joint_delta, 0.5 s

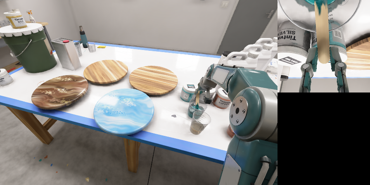R joints 2 28 86 8 43 -17, 647 -1 137, 40 8 -91, -19 98 1, 17. Base. Camera 23 178 612, 73 21 -65, 28 -96 0

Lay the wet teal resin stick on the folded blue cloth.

R499471391479642531492 B500500500
